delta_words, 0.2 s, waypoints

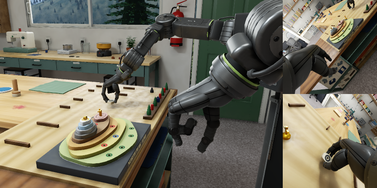R -127 319 937, 0 100 0, -96 0 28, 23, tips 12 20 104, 20 56 105, 5 54 105, -8 34 51, -18 33 47. L 80 184 332, 0 100 0, 87 0 -49, 14, tips 12 -21 104, 13 -58 106, 6 -37 62, -8 -34 55, -18 -33 50. Base. Camera 366, 0 30 96, 100 -1 0

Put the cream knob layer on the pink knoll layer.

R up 52 near 25 tipaway 0 close 15t501504499i500499500m500498499r500500500l500500500 L right 0 tipaway 0 close 1t500500500i500500500m500500500r500500500l500500500 B500500500
